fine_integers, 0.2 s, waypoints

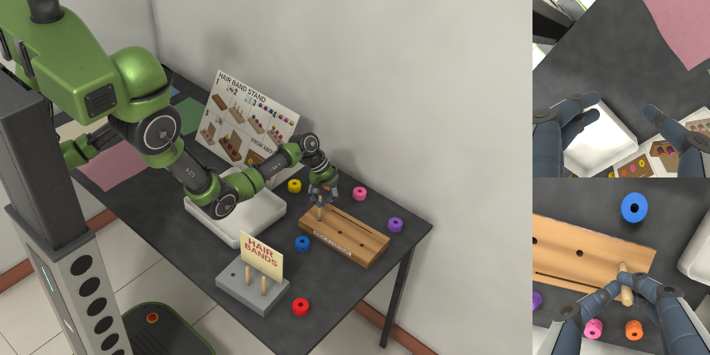R 617 -310 908, 0 0 -100, -43 90 0, 0, tips 0 -8 145, 12 3 146, -12 8 146. L 360 201 993, 0 0 -100, 71 71 0, 50, tips 0 34 145, 12 -33 146, -12 -33 146. Base. Camera -409 -1071 2214, 52 51 -69, 70 -71 0
61689,-30999,90780,-6905,30630,-9,0,0,-750,14462,1151,341,14557,-1152,817,14617,35985,20132,99325,-11977,-29025,53,5000,0,3397,14501,1151,-3313,14637,-1151,-3314,14637,0,0,0

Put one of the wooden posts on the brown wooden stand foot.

61709,-30948,90617,-6905,30635,-8,0,0,-113,14206,1152,-56,14396,-1151,194,14358,35984,20133,99327,-11978,-29029,55,4977,0,3437,14476,1151,-3276,14632,-1151,-3277,14632,-1,14,0
